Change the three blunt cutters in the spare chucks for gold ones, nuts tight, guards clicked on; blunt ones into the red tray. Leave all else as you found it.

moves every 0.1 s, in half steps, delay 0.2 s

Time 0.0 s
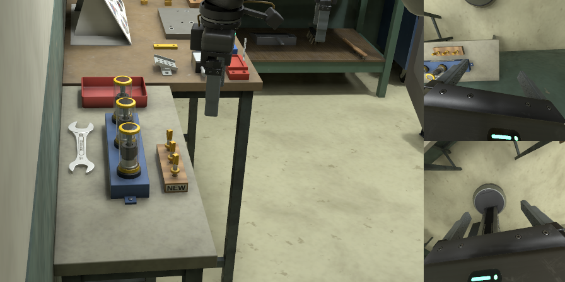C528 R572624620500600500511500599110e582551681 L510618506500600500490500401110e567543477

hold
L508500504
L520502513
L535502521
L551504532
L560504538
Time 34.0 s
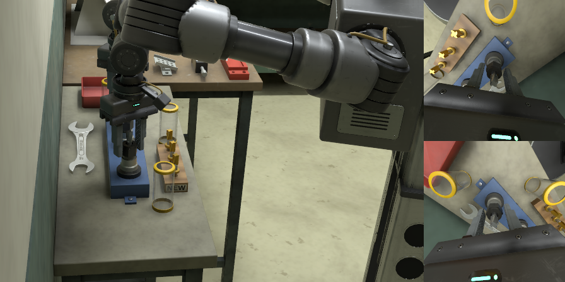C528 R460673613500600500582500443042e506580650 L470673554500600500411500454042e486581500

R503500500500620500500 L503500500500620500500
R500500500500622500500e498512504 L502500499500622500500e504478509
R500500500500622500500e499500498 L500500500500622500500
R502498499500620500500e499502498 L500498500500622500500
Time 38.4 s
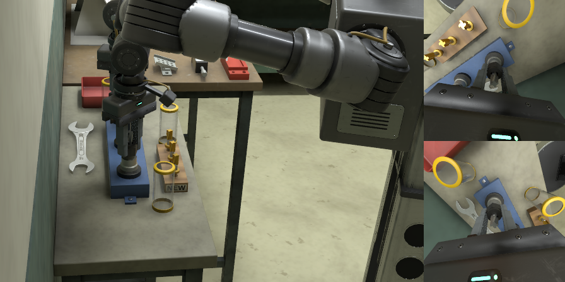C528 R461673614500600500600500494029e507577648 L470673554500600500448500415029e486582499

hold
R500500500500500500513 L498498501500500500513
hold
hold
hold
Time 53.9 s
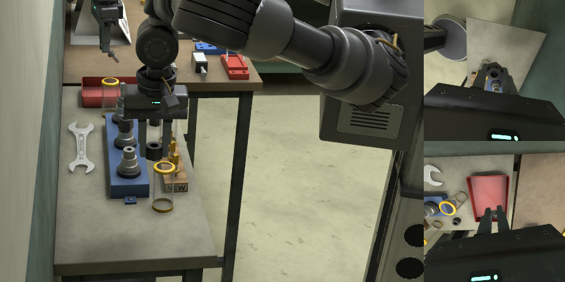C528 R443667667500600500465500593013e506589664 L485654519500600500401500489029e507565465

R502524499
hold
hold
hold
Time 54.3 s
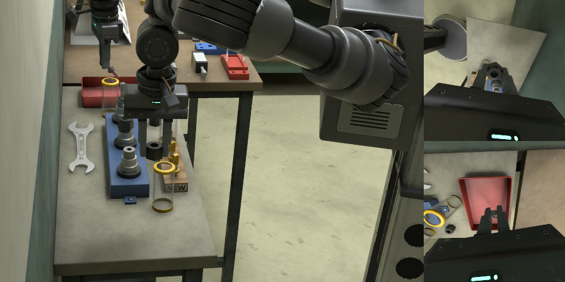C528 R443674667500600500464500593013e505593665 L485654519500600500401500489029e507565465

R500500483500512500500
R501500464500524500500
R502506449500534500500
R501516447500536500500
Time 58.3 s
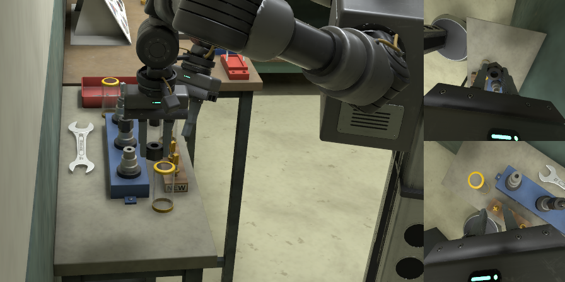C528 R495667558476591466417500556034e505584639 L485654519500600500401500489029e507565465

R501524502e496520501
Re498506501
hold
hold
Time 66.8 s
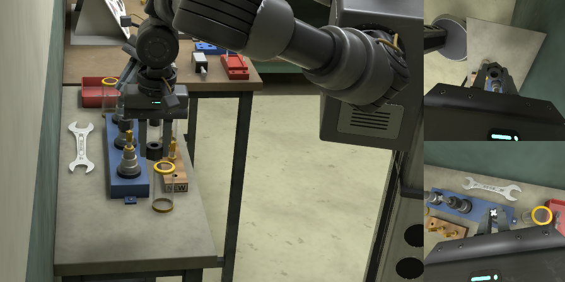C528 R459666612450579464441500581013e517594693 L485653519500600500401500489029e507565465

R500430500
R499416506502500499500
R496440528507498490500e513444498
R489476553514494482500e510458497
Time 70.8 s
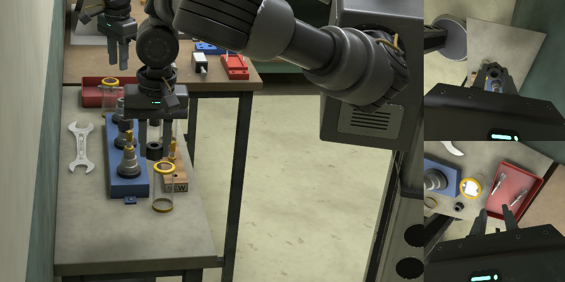C528 R456667647501600501432499573034e510580672 L485653519500600500401500489029e507565465

R547502398489496508500
R547502398489496508500
R548502400489494508500e494502485
R549502399489494508500e492504479
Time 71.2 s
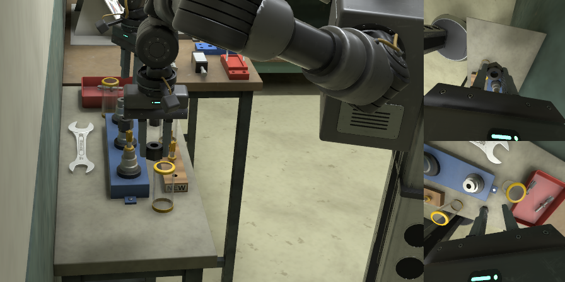C528 R467667623493600493429499571034e510582673 L485653519500600500401500489029e507565465

R548502400490494510500e489506468
R548502400489494508500e488508464
R546502401489494508500e488504457
R548502400489494508500
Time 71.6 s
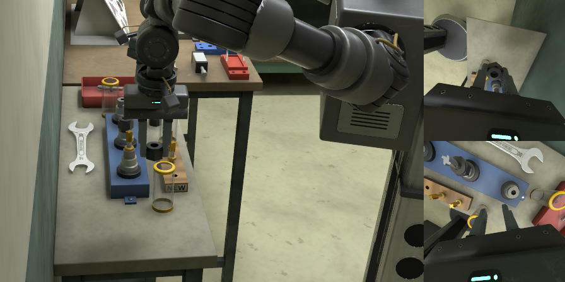C528 R476667605487598487427499568034e508582667 L485654519500600500401500489029e507565465

R548500400489494508500
R547500403489494508500
R541506415490496507500
R531512435492496506500
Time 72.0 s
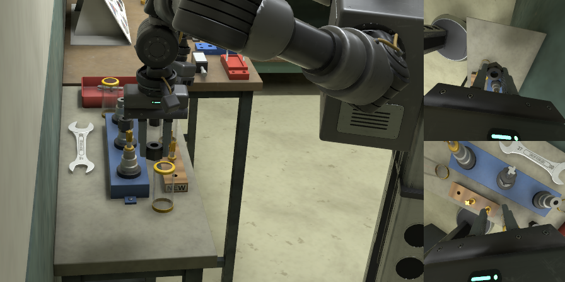C528 R486668583481596478424500565034e505584654 L485653519500600500401500489029e507565465

R520524463
R508530487
R500522500
hold
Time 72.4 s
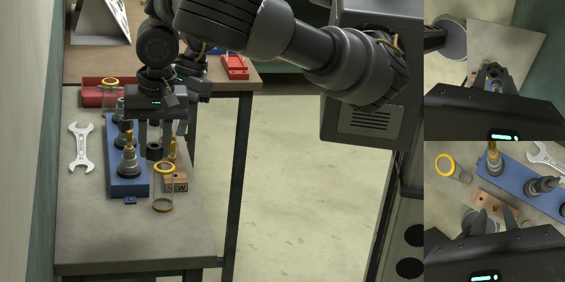C528 R492671571479594474423500563034e504589647 L485653519500600500401500489029e507565465

hold
hold
R500516500
R497532502
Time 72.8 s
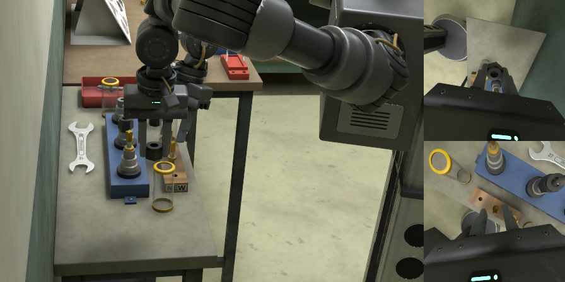C528 R492673571479594474422500563034e503589648 L485653519500600500401500489029e507565465

R497540502e496524498
R498534501
R500522500
hold
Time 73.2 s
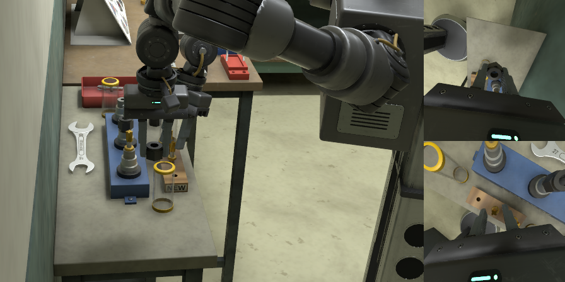C528 R491680572479594474422500563034e503594647 L485653519500600500401500489029e507565465

R501500502
hold
hold
hold
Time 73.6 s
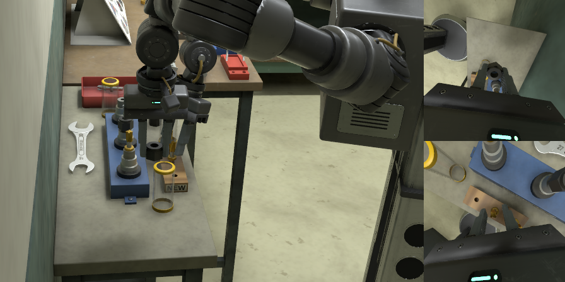C528 R491681572479594474422500563034e503595647 L485653519500600500401500489029e507565465

R500498500500500500466
hold
hold
hold
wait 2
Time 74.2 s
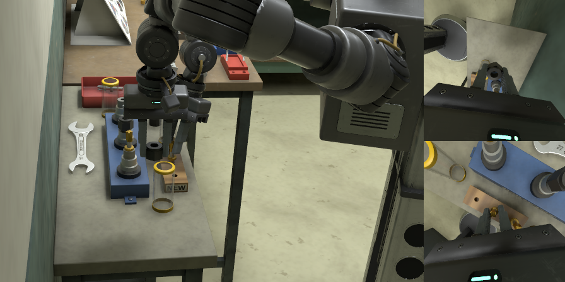C528 R491681572479594474422500563013e503595647 L485653519500600500401500489029e507565465

R502490499
R502468499
R493446510500500503500
R480428527
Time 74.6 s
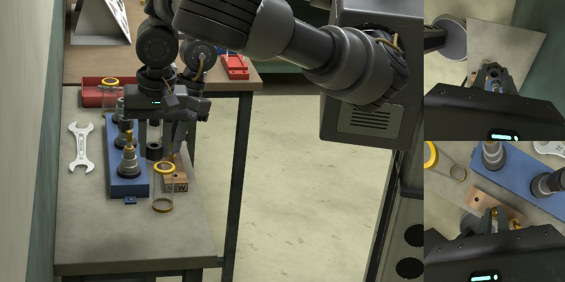C528 R491679572479594474422500563013e503593647 L485654519500600500401500489029e507565465

R462430550500500500500
R446444572e518460571
R437458584e520472577
R433462587e522478573
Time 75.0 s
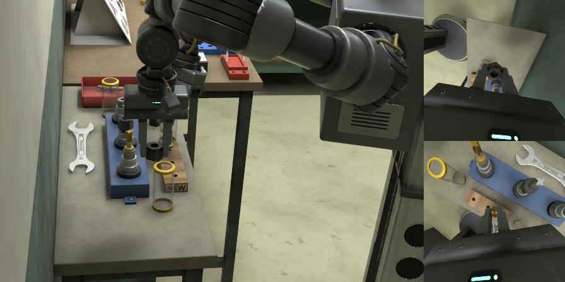C528 R484665581478594474422500563013e506584658 L485653519500600500401500489029e507565465

R433462587
R433460584
R438464581
R445468573
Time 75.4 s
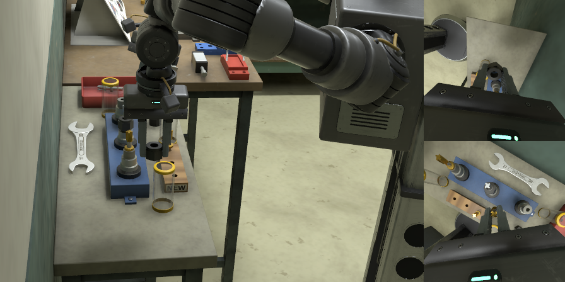C528 R470657599478594473422500563013e510580672 L485653519500600500401500489029e507565465

R456482558
R472502536
R487520517
R496526505
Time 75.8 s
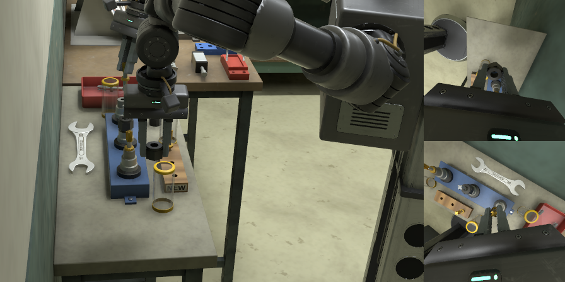C528 R460653612478594473422500563013e513579678 L485653519500600500401500489029e507565465

R500522500
hold
hold
hold
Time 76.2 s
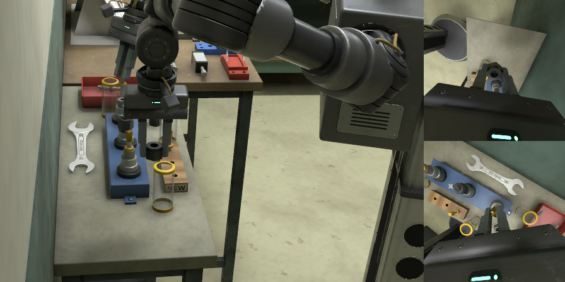C528 R460657612478594473423500563013e512582679 L485653519500600500401500489029e507565465

R500500500
R500502500
R501508502
R501514502
R501516502
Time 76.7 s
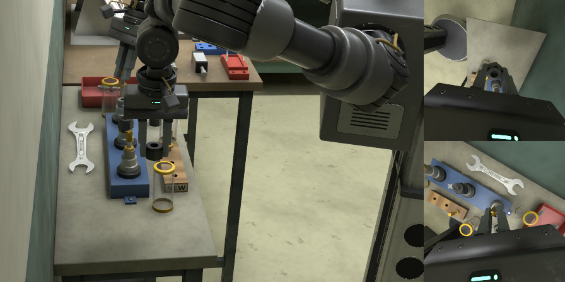C528 R460658612478594474423500563013e512582679 L485653519500600500401500489029e507565465

R500514500e499502498
R500510500
hold
hold
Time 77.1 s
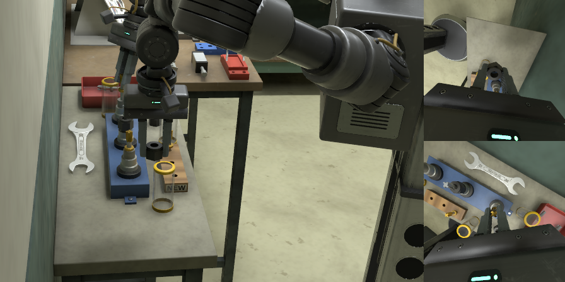C528 R460661613478594474423500563013e512583679 L485653519500600500401500489029e507565465

hold
R500510500
R500520500
R500526500
R500524500500500500521
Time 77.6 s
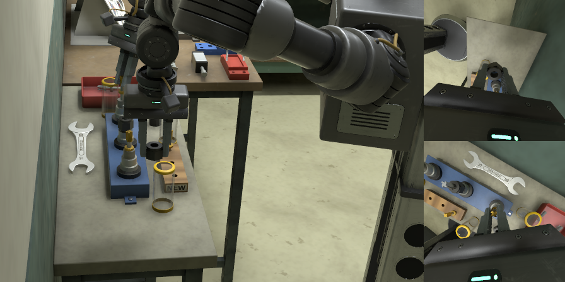C528 R460663613478594474423500563013e511585679 L485653519500600500401500489029e507565465

R500514500
hold
hold
hold
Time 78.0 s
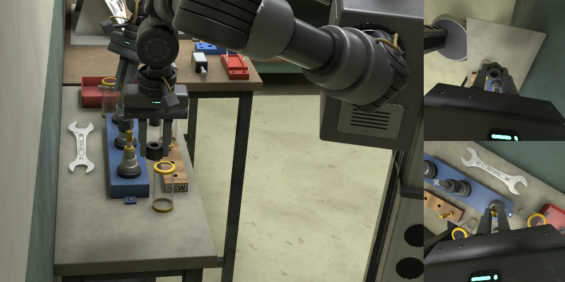C528 R460667613478594474423500563028e511587679 L485653519500600500401500489029e507565465

hold
R502496499
R502480499
R500458500
R500430500
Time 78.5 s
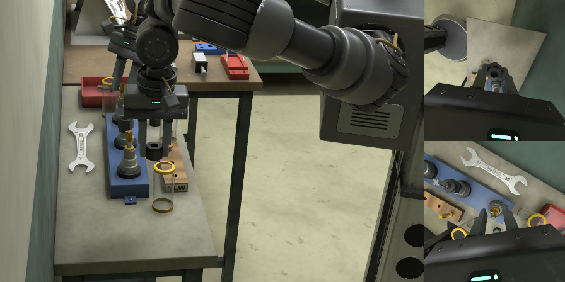C528 R460665612478594474423500563034e511586679 L485653519500600500401500489029e507565465

R504414502502494499512
R516436508505466496500e515450496
R527478517511434494500e511460492
R536516525515410494500
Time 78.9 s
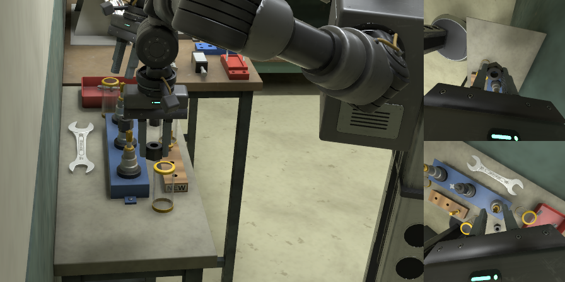C528 R460651613480594473420500560043e514577679 L485653519500600500401500489029e507565465

R540540530519398496500
R541552532519392499500
R539554533520390503500
R538554534520390507500e496482468
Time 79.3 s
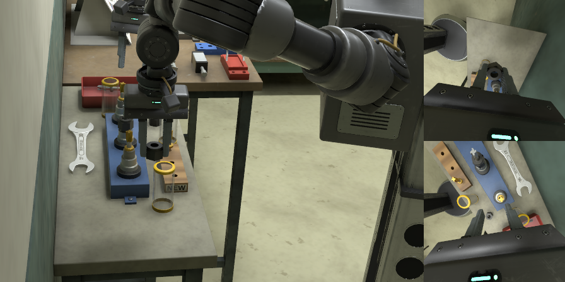C528 R468656618500598478400499497046e513573674 L485653519500600500401500489029e507565465

R535552534518390511500e498482474
R531552532515392514500e501486484
R526554528511398514500e499498496
R520564520507430510500e491530512
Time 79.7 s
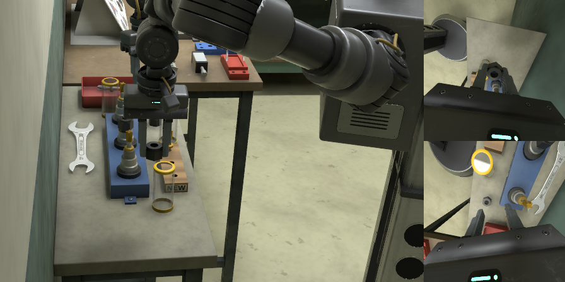C528 R476667625505600495433499426046e513570669 L485653519500600500401500489029e507565465

R514572512504466505500e484556515
R506566505e486552511
R501548502e490534503
R500524500
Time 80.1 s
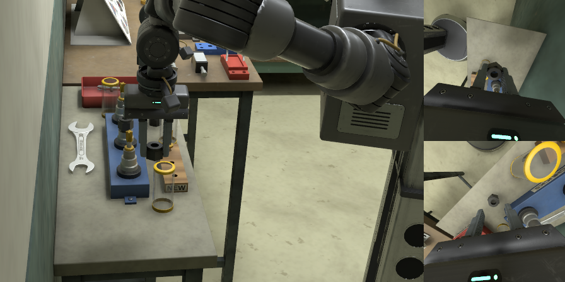C528 R480681629500600500471500404046e510579671 L485653519500600500401500489029e507565465

hold
hold
hold
R500514500498498501500
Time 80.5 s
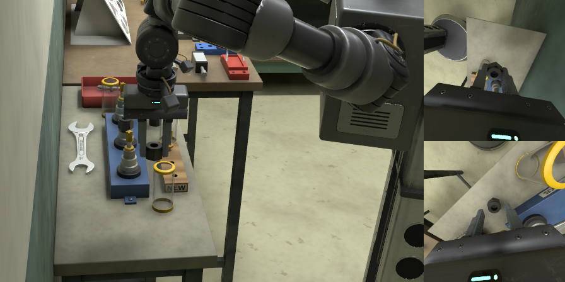C528 R479686629500600500471500404046e509581670 L485653519500600500401500489029e507565465

R500530500
R500538500500498500500
R500534500
R502522499
